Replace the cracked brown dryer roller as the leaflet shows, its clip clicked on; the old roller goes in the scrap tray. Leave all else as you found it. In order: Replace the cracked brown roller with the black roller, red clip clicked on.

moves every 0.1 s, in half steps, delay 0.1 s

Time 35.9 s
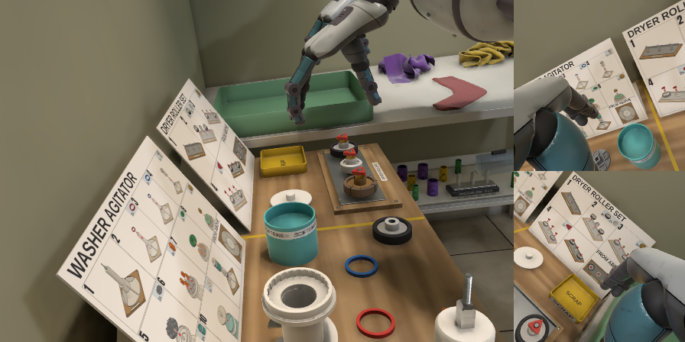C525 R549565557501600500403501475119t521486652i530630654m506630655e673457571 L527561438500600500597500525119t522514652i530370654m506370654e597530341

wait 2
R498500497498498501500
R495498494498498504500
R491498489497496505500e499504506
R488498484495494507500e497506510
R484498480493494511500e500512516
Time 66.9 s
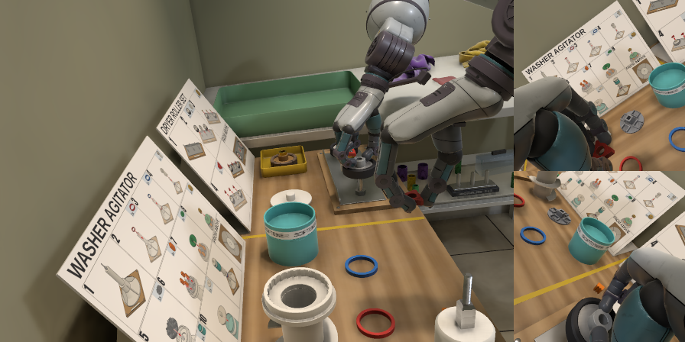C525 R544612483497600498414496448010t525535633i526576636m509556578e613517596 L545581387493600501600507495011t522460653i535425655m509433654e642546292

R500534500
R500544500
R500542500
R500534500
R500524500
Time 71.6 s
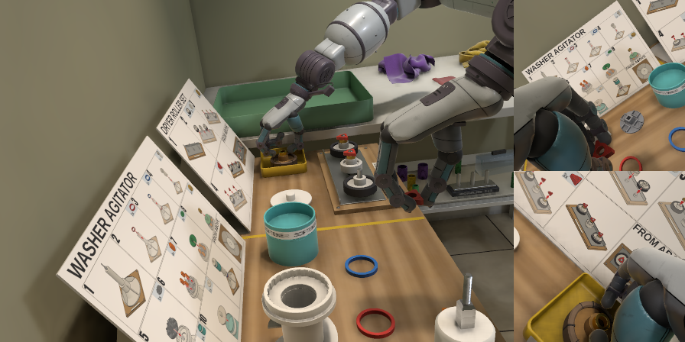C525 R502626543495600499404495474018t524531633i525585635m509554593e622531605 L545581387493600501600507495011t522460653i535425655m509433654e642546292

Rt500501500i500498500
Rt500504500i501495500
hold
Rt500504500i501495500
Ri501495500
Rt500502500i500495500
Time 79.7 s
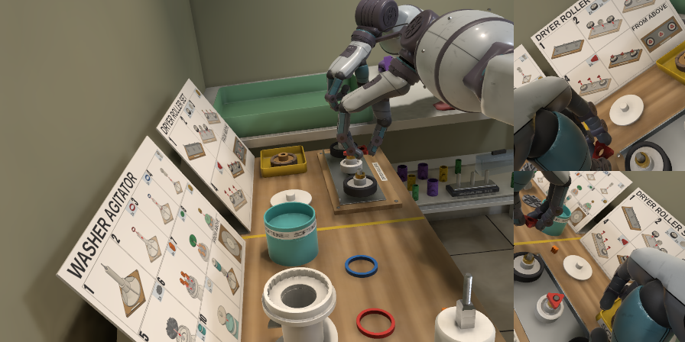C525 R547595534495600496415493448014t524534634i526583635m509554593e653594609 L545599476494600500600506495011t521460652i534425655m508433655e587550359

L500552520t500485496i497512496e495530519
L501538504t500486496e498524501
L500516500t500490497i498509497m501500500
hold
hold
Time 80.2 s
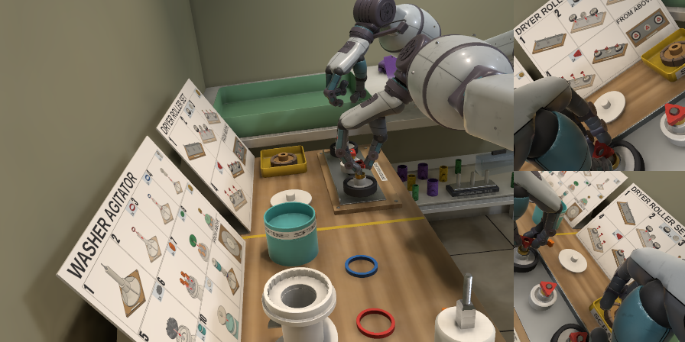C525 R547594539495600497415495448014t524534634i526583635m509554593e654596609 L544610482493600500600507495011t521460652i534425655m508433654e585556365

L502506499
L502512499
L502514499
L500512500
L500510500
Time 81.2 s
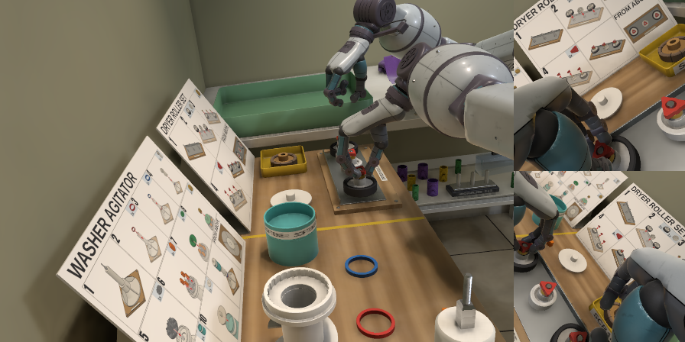C525 R548594539495600497415495448014t524534634i526583635m509554593e654596609 L545614482493600500600507495011t521460652i534425655m508432654e585558365

Lt499488497i497512496
Lt500484495i497515494m500504498
L500502500
L500506500t500483495
L502512499i497514495
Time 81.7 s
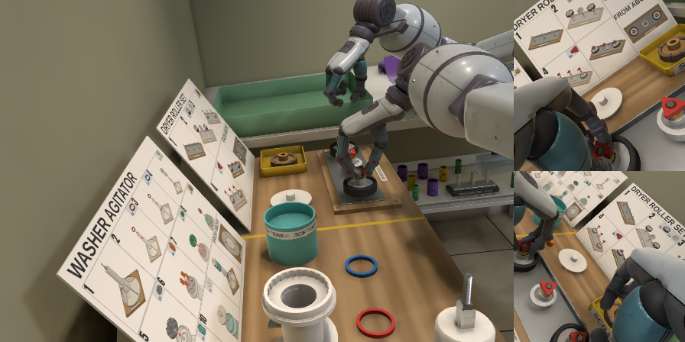C525 R548594539495600497415495448014t524534634i526583635m509554593e654596609 L545614482493600500600507495010t521460652i534425654m508433654e585559365

L502514499
L500518500t501480494i497515495m500504499
L500524500t501478492i496517494m500506498
L500528500t501475491i496518493e502510499
L499528498t503477492i497514496m500511495e502508499
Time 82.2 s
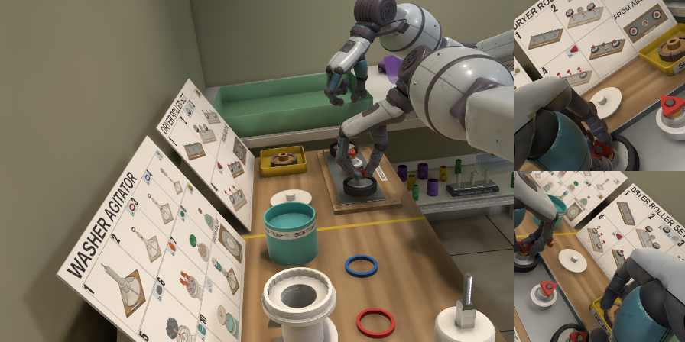C525 R548594539495600498415494448014t524534634i526583635m509554593e654596609 L545615482492600501600508495009t521459652i535425655m508433654e585560365

Li497514495e500504500
hold
L500524500
hold
hold
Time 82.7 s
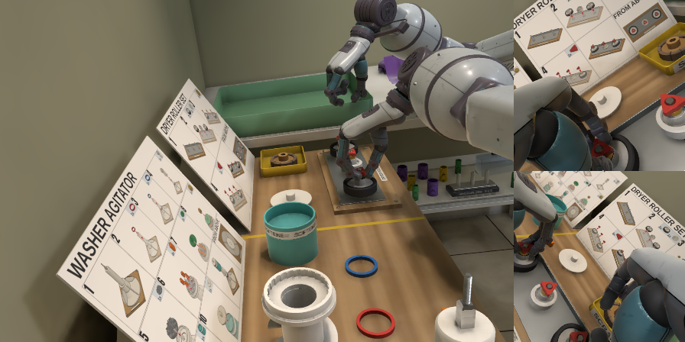C525 R548594539495600498415495448014t524534634i526583635m509554593e654596609 L544616482492600501600508495009t522459652i535425655m509434652e585559365

L500516500
L500508500
L501502502
L501498502
L503496500
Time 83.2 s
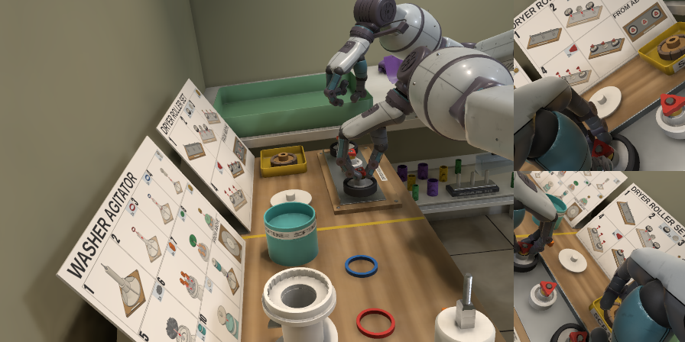C525 R548594539495600497415495448014t524534634i526583635m509554593e654596609 L544615482493600500600507494009t522459652i535425655m509434653e585559365

L502494499
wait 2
L501496502t502481494i497512496m499508496
Lt500493498i499505499m499503499
Lt500501500i500499500m500499500
hold
Li500499500
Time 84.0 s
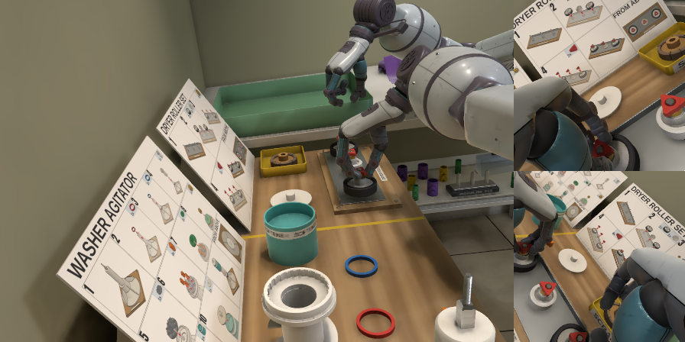C525 R547594539495600497415495448014t524534634i526583635m509554593e654596609 L545615482493600500600507494011t522460653i535424655m509433654e585558365

L500500500t500501500m500499500
Lt500502500i499498500m500498500
L501496502t500506500i499494499m500491500
L501476502t500510500i499490499m500483500
L502450499t500511500i499487498m500480499
L509428493i499492500m500483500e501456492
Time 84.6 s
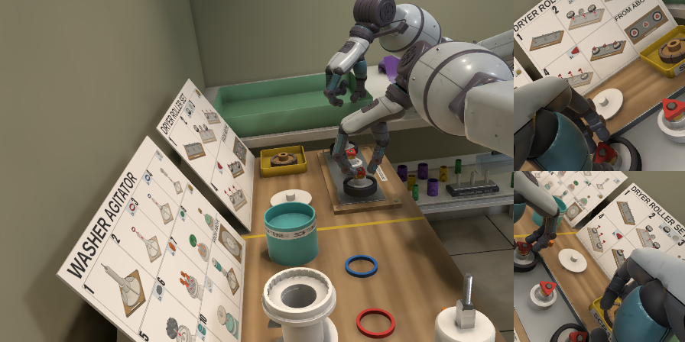C525 R547594539495600497415495448014t524534634i526583635m509554593e654596609 L545611482493600500600507495030t522469653i535415654m509421654e585558365

L519416485t500503500i499498500m500493500e503448485
L532420472t500500501m500499502e509452473
L544434463m500502501
L541450465
L531470475
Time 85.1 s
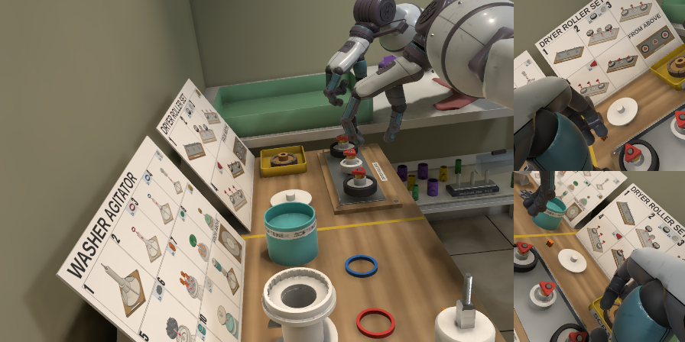C525 R548594539495600497415495448014t524534634i526583635m509554593e654596609 L554590475492600501600508495042t522473654i534411654m509411655e587545357

L514486486
L505496496
hold
hold
hold
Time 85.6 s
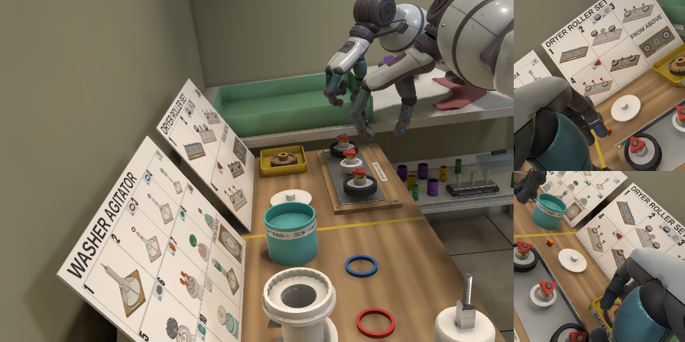C525 R547594539495600497415495448014t524534634i526583635m509554593e654596609 L556588473493600500600507495042t522473654i534411654m509411655e588544356

hold
hold
hold
hold
hold
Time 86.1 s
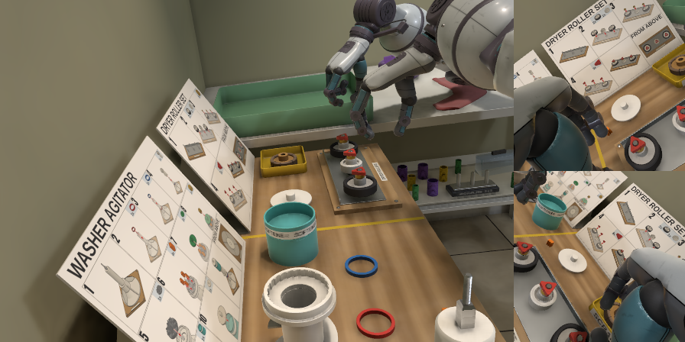C525 R548594539495600497415495448014t524534634i526583635m509554593e654596609 L556588473493600500600507495042t522473654i534411654m509411655e588544356

hold
hold
hold
hold
hold
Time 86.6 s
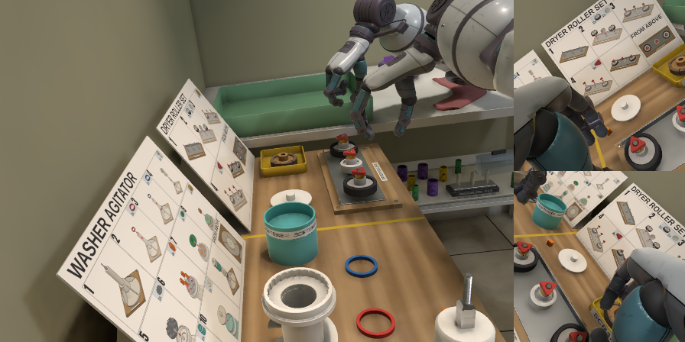C525 R548594539495600497415495448014t524534634i526583635m509554593e654596609 L556588473493600500600507495042t522473654i534411654m509411655e588544356

done
